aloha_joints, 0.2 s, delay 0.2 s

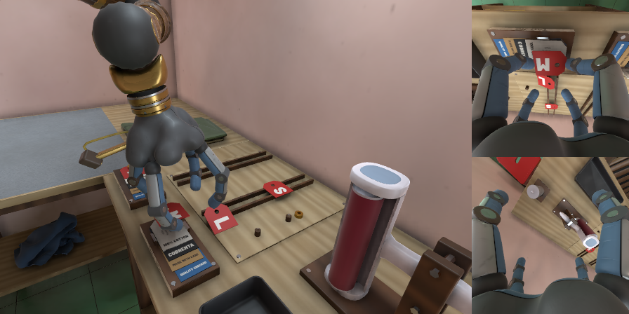R joints 67 90 -81 104 92 -98 -53, 645 -424 316, 0 0 -100, 0 100 0, 195, tips 0 -110 179, 109 0 179, 0 109 179, -109 0 179. L joints 30 72 -113 135 49 -89 70, 428 -2 66, 21 -5 -98, -75 64 -20, 85, tips 0 53 178, 54 -1 178, 0 -52 178, -50 0 178. Torso joints 360. Camera 304 -397 365, 44 77 -45, 87 -48 3
[0.515, 1.261, -1.965, 2.350, 0.851, -1.547, 1.220, 0.43, 0.000, 0.053, 0.178, 0.054, -0.001, 0.178, 0.000, -0.052, 0.178, -0.050, 0.000, 0.178, 1.173, 1.573, -1.419, 1.823, 1.609, -1.717, -0.918, 1.00, 0.000, -0.110, 0.179, 0.109, 0.000, 0.179, 0.000, 0.109, 0.179, -0.109, 0.000, 0.179, 0.360]

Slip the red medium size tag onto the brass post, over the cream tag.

[0.528, 1.245, -1.985, 2.352, 0.830, -1.530, 1.220, 0.43, 0.000, 0.052, 0.178, 0.052, 0.001, 0.178, 0.000, -0.052, 0.178, -0.051, 0.000, 0.178, 1.173, 1.573, -1.419, 1.824, 1.609, -1.717, -0.918, 1.00, 0.000, -0.110, 0.179, 0.109, 0.000, 0.179, 0.000, 0.109, 0.179, -0.109, 0.000, 0.179, 0.360]
